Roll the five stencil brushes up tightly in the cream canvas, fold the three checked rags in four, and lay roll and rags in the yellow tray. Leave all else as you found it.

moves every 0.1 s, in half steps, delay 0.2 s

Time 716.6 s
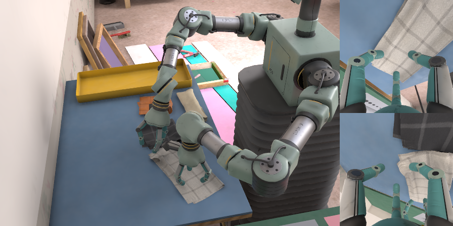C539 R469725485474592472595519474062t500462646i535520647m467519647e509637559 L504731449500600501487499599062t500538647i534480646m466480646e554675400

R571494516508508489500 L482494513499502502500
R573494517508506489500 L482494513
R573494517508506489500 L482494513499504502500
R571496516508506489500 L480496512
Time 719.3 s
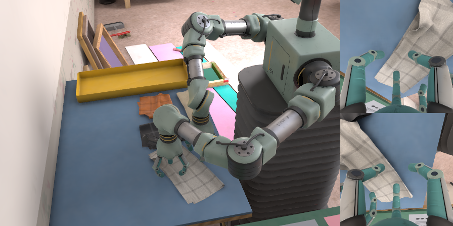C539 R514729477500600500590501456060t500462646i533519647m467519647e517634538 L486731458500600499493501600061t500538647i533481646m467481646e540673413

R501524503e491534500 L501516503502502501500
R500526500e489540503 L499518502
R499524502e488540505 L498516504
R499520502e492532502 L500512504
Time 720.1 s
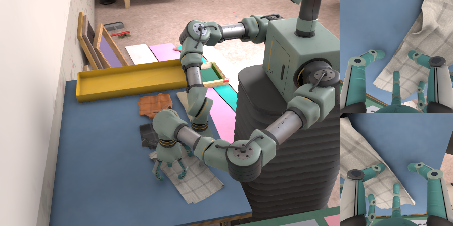C539 R513736477500600500590500456060t500462646i533519647m467519647e515642538 L486736459500600500494500600061t500538647i533481646m467481646e540676414

hold
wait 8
R502500501 L502502501
R502506501 L502508501
R502508501 L504512502
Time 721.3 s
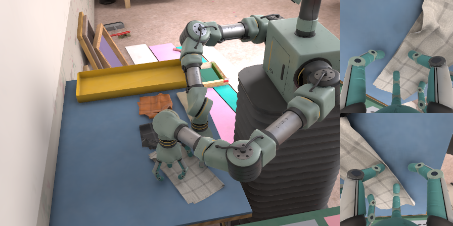C539 R513736477500600500590500456060t500462646i533519647m467519647e514642539 L486736459500600500494500600061t500538647i533481646m467481646e540676414

L504512502
L503508504
R501498503 Lm500500501
R501500503
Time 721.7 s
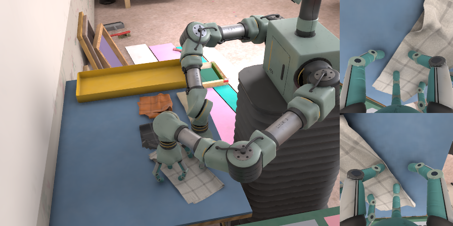C539 R513738477500600500590500456060t500462646i533519647m467519647e514643538 L486738459500600500494500600060t500538646i533481646m467481646e540677414

R501502503 L502506501
R501504503
L502504501m500501501
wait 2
Lm500501501
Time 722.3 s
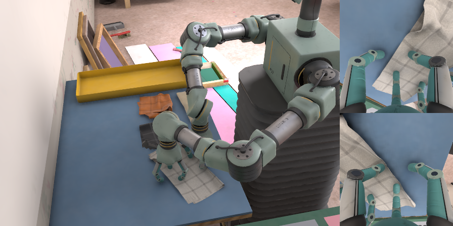C539 R513738477500600499590500456060t500462646i533519647m467519646e514644538 L486738459500600500494500600060t500538646i533481646m467481646e540677415

hold
Rt500499501 Lt500501501
hold
Lm500501501
hold
Rt500505500i495497500m504497500 L504504502t500494500i496503500m504503500
R499504502 L505504503
R498504499t500506500 L507504504t500494499m504503500
R498504499t500505500i495497500m504498500 L507504504t500494499i496502500m504502500
R498502499t500505500m504498500 L507504504t500495500i496502500m504502500
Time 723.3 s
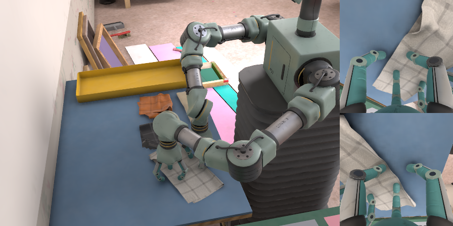C539 R513738477500600499590500456053t500466647i530517647m469518646e514644538 L486738459500600500494500600054t500534647i530483646m469482646e540677414

R498502499t500505500i495498500m503498500 L506504506t500496500i496502500m503503500
R498504499t500505500i495497500m503497500 L506504506t500496500i496502500m503503500
R498504499498500499500t500505500i495497500m503498500 L507504504t500496500i496502500m503503500
R498504499t500504500i496497500m503498500 L507504504t500496500i496502500
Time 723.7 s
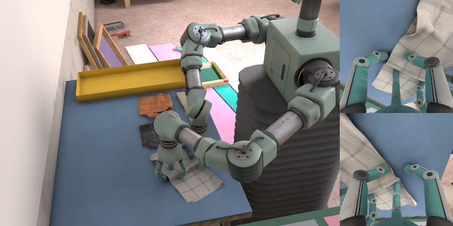C539 R512738476500600500590500456041t500473646i524514647m474516646e514644538 L486738460500600500494500600042t500528646i526485646m474484646e540677414

R498502499t500504501i496497500m503498501 L507504504t500496501m502502501
R498502499t500504501i496498500m503498501 L507504504t500497501i496502500m502502501
R498504499t500504500i496498500m503498500 L507504504t500496501m502502501
R498504499t500505500i495498500m504497500 L509506505t500496500i496502500m503503500
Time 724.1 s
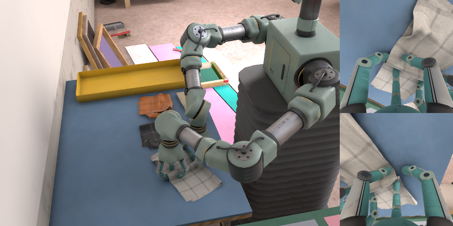C539 R511738476500600499590500455030t500479646i519511647m478513646e514644538 L487738460500600500494500600033t500522646i522487646m478486646e540677414

R498504499t500504500i496498500m504497500 L509506505t500495500i496502500m503503500
Rt500504500i496497500 Lt500496500i496502500m503503500
Rt500504500i496497500m503497500 L506504501t500496501i496503500m502502501
R502504501t500504501i496497500m503497501 Lt500497501i496503500m502502501
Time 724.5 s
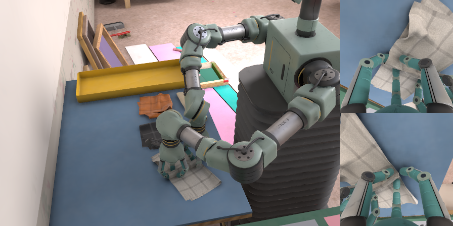C539 R511738475500600499590500456019t500485646i515508647m483511646e514645538 L488738461500600500494500600022t500516646i517490646m482489646e541677414

Rt500503501i495498500m503498501 Lt500496501i496503500m503502501
Rt500504500i495498500m504498500 Lt500495500i496503500m503503500
Rt500505500i495497500m504497500 Lt500497500i495502500m504504500
Rt500505500i495497500m504497500 Lt500500499i495502500m500501500
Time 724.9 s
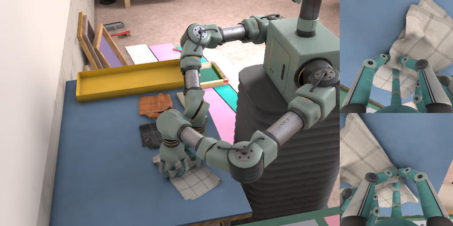C539 R510738475500600499590500456009t500490647i510506647m486509647e514645537 L488738461500600500494500600015t500512647i513493647m484489647e541677414

Rt500499500i494496499m504496500 Li495503499
Rt500499499i495497498m505496499 Li494503499
R504506502i498498498m506496499 L502504501i495503500m500501500
R503504504t500509496i490494494m508495495 Li495503500
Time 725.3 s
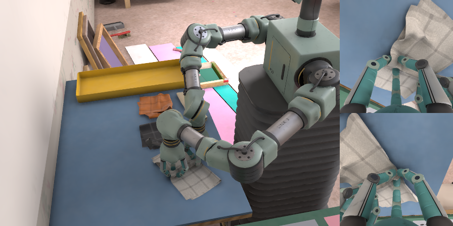C539 R510738475500600499590500456005t500490648i507505648m489507648e514645537 L488738461500600500494500600012t500512647i509495647m484490647e541677414

Rt500515493i483490489m515491490 Li494503499
Rt500520489i477487483m521488485 Li494503499
Rt500519490 Lt500496498i494503496m505503498
Rt500518490m520488486 L505506503t500490495i487508490m513508493
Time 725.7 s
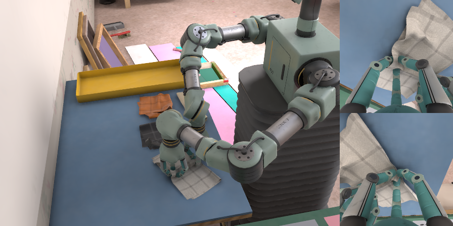C539 R510738475500600499590499456003t500491647i506504647m490506647e514645537 L488738461500600500494500600009t500512647i505497648m483490647e541677414

Lt500484491i480512484m520511488
Lt500484492i479513484m519510489
Lm517509490
R504502502
R504498502 L504498500
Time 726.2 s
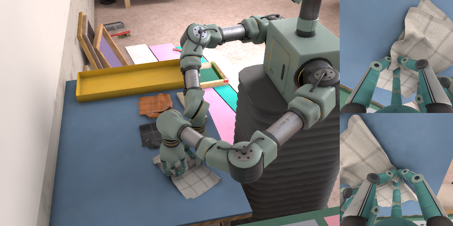C539 R510738475500600499590500456002t500492646i506504647m491507646e514645538 L488738461499600500494500600003t500510646i504497647m488493645e541677414

R504492502 L503492499
R504482502 L502482501
R504474502 L502472501
R504466502 L503464504
R503462504 L504460502500500500500
R503460504503500499500 L502458501
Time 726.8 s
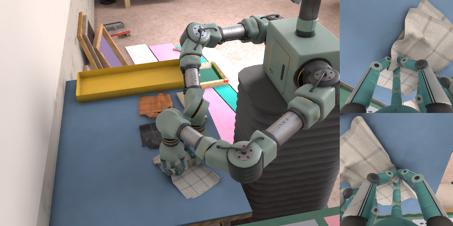C539 R510736475500600499590499456002t500492646i506505647m491507646e515643538 L488736461500600500494500600003t500510646i504496647m489494644e541676413

R503458504 L502458501
R504460502 L501460503
R504460502 L501460503
R502464501 L501462503
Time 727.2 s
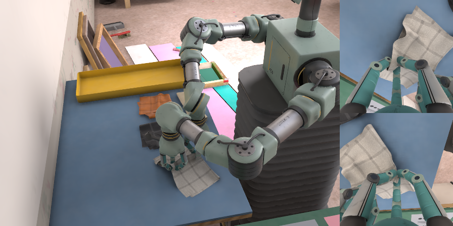C539 R510730475500600500590500456002t500492646i506505647m491507646e515639538 L488730461500600500494500600003t500510646i504496647m489494644e540672413

R504470502 L501466503
R503476504 L502476501
R503482504 L502482501
L502488501
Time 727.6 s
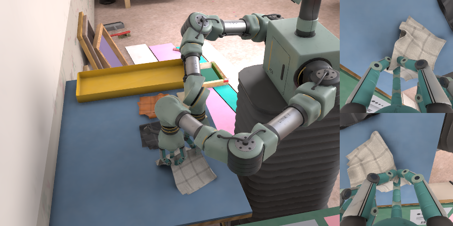C539 R511723475501600500590500456002t500492646i506505647m491507646e516635539 L488723461500600500494500600003t500510646i504496647m489494644e540667413

hold
hold
hold
R501490503 L501490503
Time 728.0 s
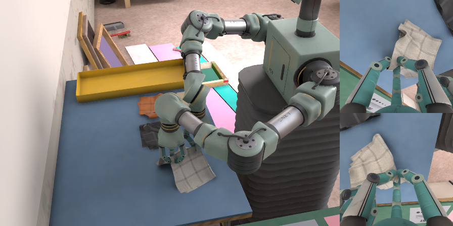C539 R511721475501600500590500456002t500492646i506505647m491507646e516633540 L488721461500600500494500600003t500510646i504496647m489494644e539666413

R501480503 L501480503
R501468503 L502468501500498500500
R501460503499498502500 L502460501
R498452504499496502500 L502452501500496500500
R497448505499494502500 L500448500500494500500
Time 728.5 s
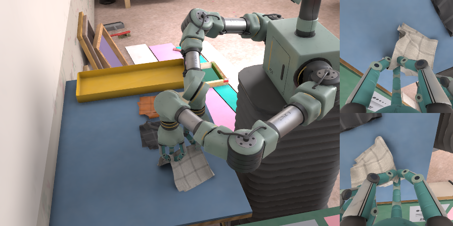C539 R510718475501600500590500456002t500492646i506505647m491507646e516632540 L488718460500600500494500600003t500510646i504496647m489494644e539664413

R490446506501492503500 L496446500499490502500
R485448506501488503500 L494448499499486502500
R475456504500482504500 L489456496500482504500e493482508
R468466505499476506500 L483464493500478504500e493494508
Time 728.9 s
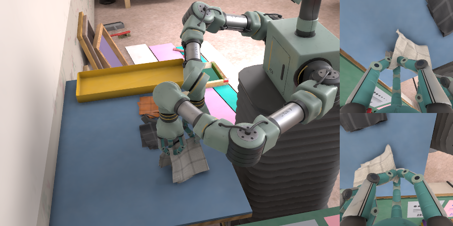C539 R509709476499600500591501459002t500492646i506505647m491507646e518626541 L487709460500600500489500599003t500510646i504496647m489494644e539659413

R462474507499474506500e499498502 L480474491499474506500e494498506
R461478508499474506500 L480480491499474506500
R461484508501474507500 L480484491499474506500
R461484508501474507500 L482484492501474507500
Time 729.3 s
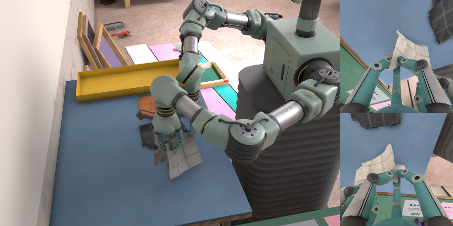C539 R503703476496600500596504473002t500492646i506504647m491507646e519623543 L484703459497600500475499597003t500510646i504496647m489494644e538656413

R462486507501474507500 L482484492501474507500
R462486507501474507500 L482486492500474509500
R462486507501474507500 L480486491501474507500
R461486508501474507500 L481486494501474507500
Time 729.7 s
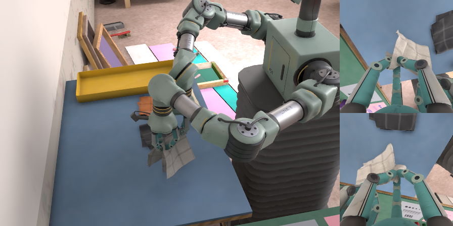C539 R495701477492600499599508489002t500492646i506504647m491507646e518623544 L480701457493600499460498592003t500510646i504496647m488494644e538656414

R459486507501474507500 L481486494501472507500
R459488507502474508500 L481488494501474507500
R460490506502474508500 L481490494501474507500
R461494504501472507500 L481492494501474507500
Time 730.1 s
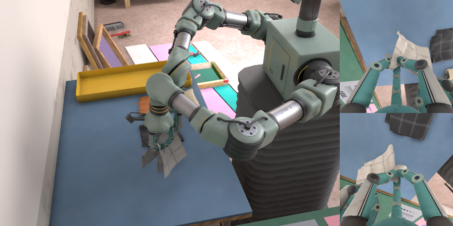C539 R488699478488599498599512505002t500492646i507504647m491507646e518623544 L476699455489599498446495584003t500510646i504496647m488494644e538655414

R460496503501472507500 L481494497501474507500
R459496505500474509500 L482496499502474508500
R460498503500474509500 L482498499502474508500
R460500503501474507500 L483500498501474507500m516508490
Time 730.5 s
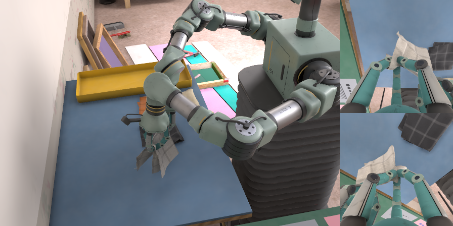C539 R480698478484599497596516522002t500493646i507504647m491507646e517625544 L472698454485599497433492574003t500510646i504496647m488494644e537655415

R458500502502474508500 L482500499501474507500
R458500502502474508500e500518488 L482498499500474509500e492500511
R460500503501474510500e493526487 L482498499502474508500e492500510
R460500503502474508500e495530488 L482498499502474508500e492496510
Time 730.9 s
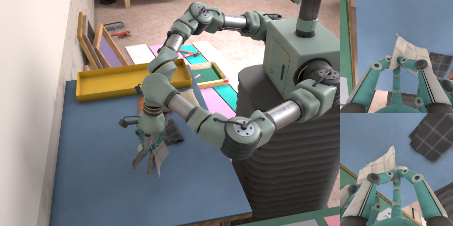C539 R472698478480598495591520537002t500493646i507504647m491507646e517627543 L468699453481598495422488562003t500509646i504496647m488494644e536657417

R460502503502474508500e496534486 L482500499502474508500e492498510
R460498503502474508500 L482500499502474508500e491500513
R464498503502478508500 L485498499502476508500
R471500502501482507500 L488500500502480505500
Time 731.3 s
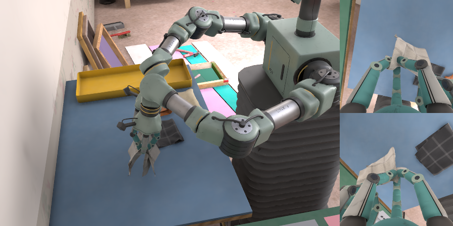C539 R465699478477597493584523550002t500493646i507504647m491507646e516631542 L465699452478597493415484550003t500509646i504496647m488494644e535656418

R477498504502486505500 L493496501502486505500
R485498503500488504500 L495498502500490504500
Re498514492 L497498501501494503500e497498505
hold
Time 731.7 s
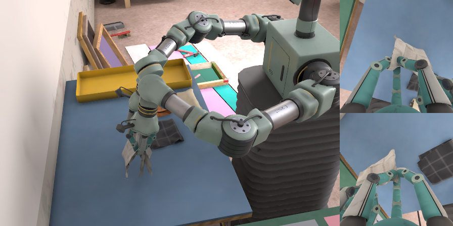C539 R458699478474596491575526561002t500493646i507504647m491507646e516634540 L462699452475596492410480538002t500509646i503496647m488495644e534656419

hold
hold
hold
hold
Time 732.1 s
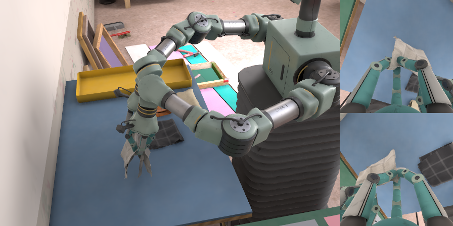C539 R457699478474596490574527562002t500493646i507504647m491507646e515635540 L461699452474596491409479536002t500509646i503496647m488495644e534656419

L503496504
hold
R504496505
L503496504
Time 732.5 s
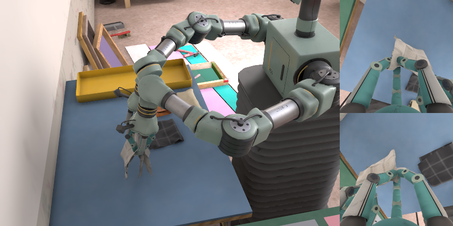C539 R457699478474596490574527562002t500493646i507504647m491507646e515635540 L461699452474596491409479536002t500509646i503496647m488495644e535656419

hold
L503496504
hold
hold
hold
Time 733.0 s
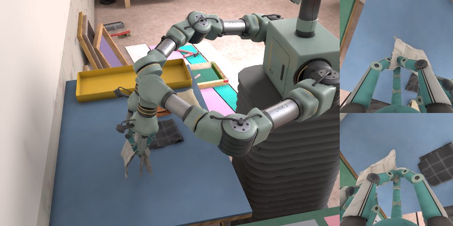C539 R457699478474596490574527562002t500493646i507504647m491507646e515634540 L461699452474596491409479536002t500509646i503496647m488495644e534656419

hold
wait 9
R504502505 L504504502499500502500
R506510506 L504510500
R508518507501500503500 L506520501498500504500
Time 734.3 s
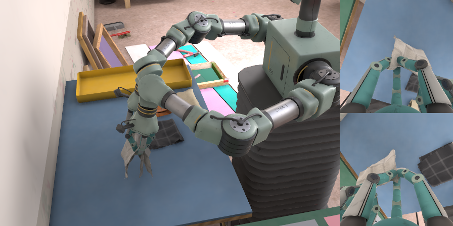C539 R457699478474596490574527562002t500493646i507504647m491507646e515634540 L461699452474596491409479536002t500509646i503496647m488495644e534656419

R509526505500500504500 L508524502497500505500
R509530505499500506500 L508532502497500505500
R511534504499500506500 L510536503497500505500e508516490
R513536505499498506500 L511538504499498506500
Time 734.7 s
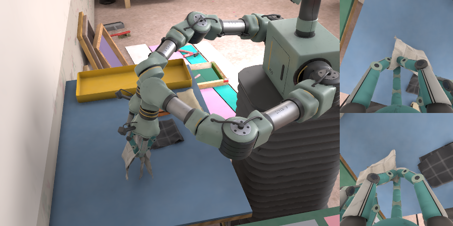C539 R458702478472596491573527562002t500493646i507504647m491507646e515635542 L462703452472596491410477536002t500509646i503496647m488495644e535658418

R517536507499498506500 L516536504498498508500
R525528509 L525528505
R534520509498500504500 L533520507498500504500
R541510509 L539512508
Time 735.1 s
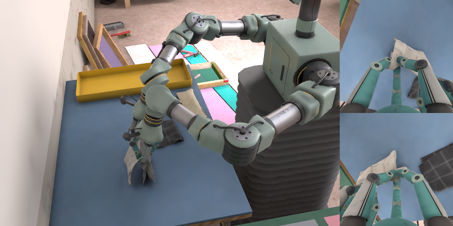C539 R459709479469594490572530563002t500493646i507504647m491507646e513637544 L464710452469594489410474536002t500509646i503496647m488495644e537662415

R544506511499500502500 L543506510501500503500
R544504511501500503500 L545504509501500503500
R544504511 L545504509
R543504510 L544504508499500502500
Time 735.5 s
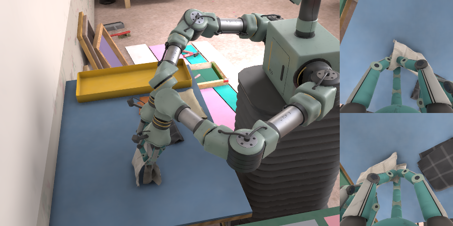C539 R465712480467594489571532562002t500493646i507504647m491507646e513634548 L469713453467594489411473536002t500509646i503496647m488495644e540664412

R543504510499500502500 L544504508
R544504511 L543504510499500502500
R544504511 L544504508
R544504511501500503500 L544504508
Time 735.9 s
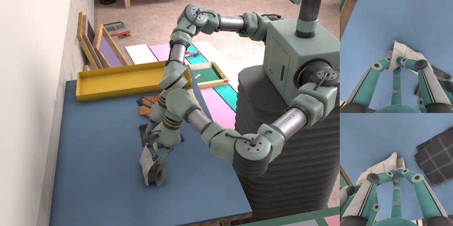C539 R473713481466593489571533562002t500493646i507504647m491507646e513631550 L477714454465593489411471537002t500509646i503496647m488495644e543665408

R545506509 L544506508501500503500
R543512510e504490493 L543510510
R541516509e503496490 L541516509
R536518509502500501500e501502489 L537518507
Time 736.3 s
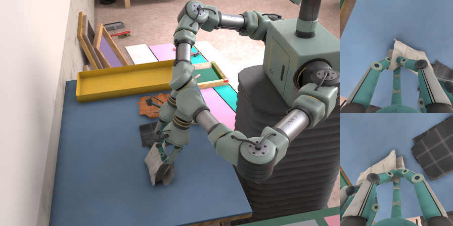C539 R481715482465593489570534562002t500493646i507504647m491507646e514628551 L485715455464593489412471536002t500509646i503496647m488495644e546666405

R536522509e500510488 L535522508503500499500
R535524508502502501500 L535522508
R536524509 L535522508
R536524509502500501500 L536522506502502501500
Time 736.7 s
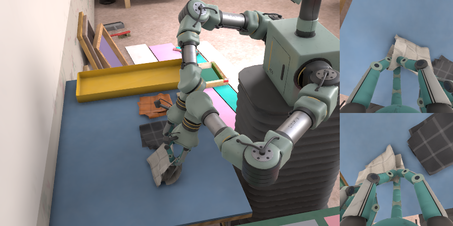C539 R487718483464593490570534563002t500493646i507504647m491507646e514627549 L491719457464593489412470536002t500509646i503496647m488495644e549668403

R536524509 L535524508
R535526508503500499500 L535524508502500501500
R533526507 L533524507502500501500
R533528507503500499500 L533526507
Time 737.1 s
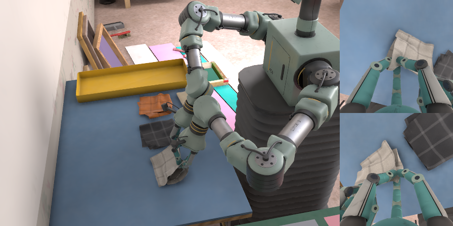C539 R493723484464593491570534563002t500493646i507504647m491507646e515628548 L497724457464593491412469537002t500509646i503496647m488495644e551672401

R530528507504500502500 L531526506502500501500
R532528508e497528485 L532528508503500499500
R530526507e492534493 L530526507
R528524506e491536495 L528524506
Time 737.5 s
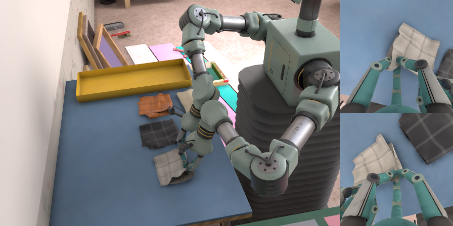C539 R499729485464593493571532563002t500493646i507504647m491506646e515631545 L503729458463593492412468536002t500509646i503496647m488495644e554675400

R522520505502502501500 L523518504502500501500
R518516505 L519514503
R514512503 L514510503
R510506503
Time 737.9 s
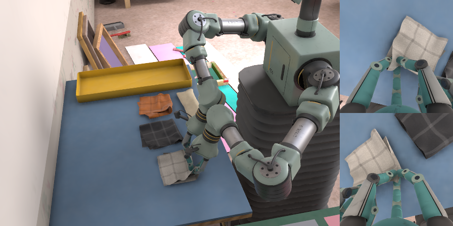C539 R503733486463593494571532563002t500493646i507504647m491507646e514635544 L508734459463593493412468536002t500509646i503496647m488495644e556678399

L505500503
R503498504
hold
hold
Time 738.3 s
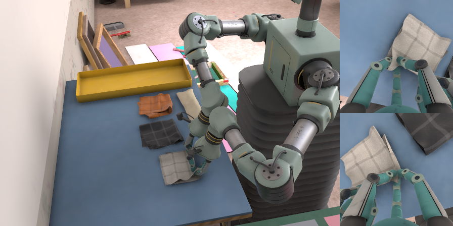C539 R505735486463593495571532563002t500493646i507504647m491506646e514636543 L509735459463593494412467536002t500509646i503496647m488495644e557680399

hold
hold
R500498500
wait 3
R503496504t500516491i478487484m519488487
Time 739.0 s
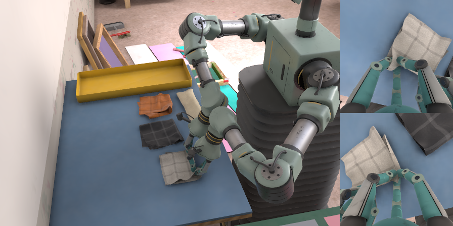C539 R505735486463593495571532563002t500493646i507504647m491507646e514636542 L509735459463593494412467536002t500509646i503496647m488495644e557680398

R502496505t500509494i486491489m512492491 L502496501t500492495i488509490m511505494
Rt500495498i501500496m499499497 L503496499t500504499i504499497m500499499
R502496505t500486500i511506499m490504500 Lt500512501i515493500m493494502
R502496505t500485501i513508500m488506501 L503496499t500513501i517492500m491493502
R502496505m489506502 L503496499m492494503
R502496505t500496501i506503501m495503501 Li506497501m496498501
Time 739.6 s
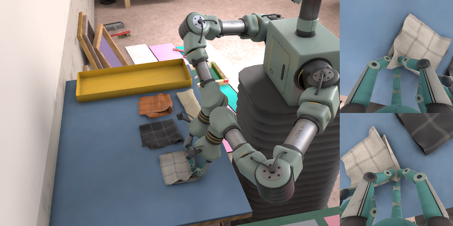C539 R505735486463593495571532563004t500490645i508504645m491506645e514636543 L509735459463593494412468536006t500512645i506496645m488494644e557679398

R502496505i502501500 L503496499
hold
L502496501m501500500
hold
